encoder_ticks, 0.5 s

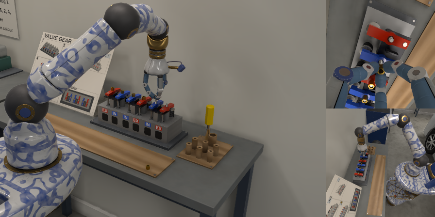R joints 46 47 58 87 -42 70 -152, 567 -92 162, 0 0 -100, -99 16 0, 7, tips 0 -11 146, 11 6 146, -9 6 146. Torso joints 553. Base. Camera -567 -798 737, 78 46 -43, 52 -85 4
2572,2585,2705,3032,1573,2840,314,7,0,-11,146,11,6,146,-9,6,146,553,0,0,2048

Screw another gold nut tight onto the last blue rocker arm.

2575,2590,2702,3043,1569,2822,317,0,0,-1,141,-1,-1,138,3,-2,138,553,0,0,2048
